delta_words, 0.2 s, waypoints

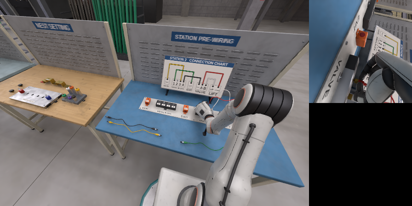R 444 713 620, 66 40 63, -67 -6 74, 0, tips 24 51 155, 26 79 157, 9 64 88, -15 62 79, -31 59 72. Base. Camera 780, 0 72 69, 100 0 0

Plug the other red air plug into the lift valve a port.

R down 7 near 1 tipaway 0t504523487i505479487m500500500r500500499l500500500 B500500500
